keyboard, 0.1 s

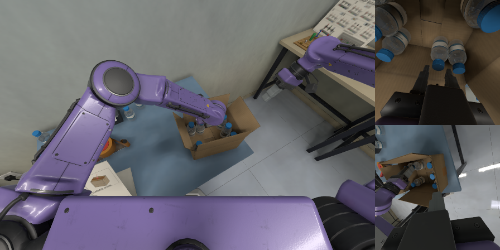R 335 465 403, -46 88 -13, 85 48 24, 0. L 73 618 385, -12 90 42, -96 0 -27, 40. Base. Head 0 60. Camera 758, 0 87 50, 100 0 0

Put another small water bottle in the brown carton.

L> a4 r23 w2
